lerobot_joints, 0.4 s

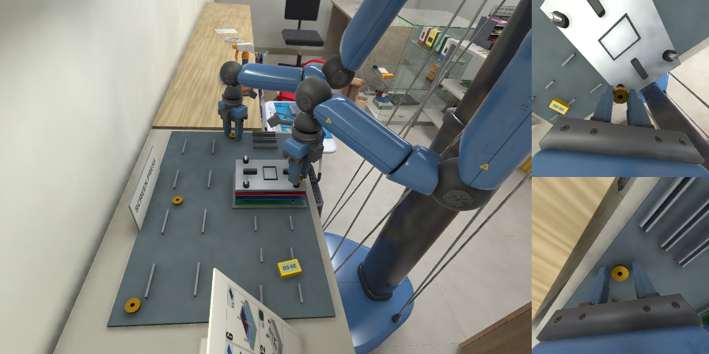R joints 10 12 77 0 -89 -60, 503 -290 24, 0 0 -100, -77 64 0, 42. L joints -37 -7 116 0 -109 169, 324 32 116, 0 0 -100, -74 -67 0, 26. Torso joints 790. Base. Camera 470 555 593, -9 -73 -68, -100 6 6
{"right_j1.pos": 9.9, "right_j2.pos": 12.1, "right_j3.pos": 77.3, "right_j4.pos": 0.0, "right_j5.pos": -89.3, "right_j6.pos": -59.9, "right_grip.pos": 45, "left_j1.pos": -36.9, "left_j2.pos": -6.7, "left_j3.pos": 115.9, "left_j4.pos": 0.0, "left_j5.pos": -109.5, "left_j6.pos": 169.3, "left_grip.pos": 28, "t1.pos": 790.2, "forward.pos": 0.0, "left.pos": 0.0, "turn_left.pos": 0.0}

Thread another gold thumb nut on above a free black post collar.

{"right_j1.pos": 9.9, "right_j2.pos": 12.1, "right_j3.pos": 77.4, "right_j4.pos": 0.0, "right_j5.pos": -89.4, "right_j6.pos": -60.0, "right_grip.pos": 19, "left_j1.pos": -36.9, "left_j2.pos": -6.7, "left_j3.pos": 115.9, "left_j4.pos": 0.0, "left_j5.pos": -109.5, "left_j6.pos": 169.3, "left_grip.pos": 18, "t1.pos": 790.2, "forward.pos": 0.0, "left.pos": -0.2, "turn_left.pos": 0.0}
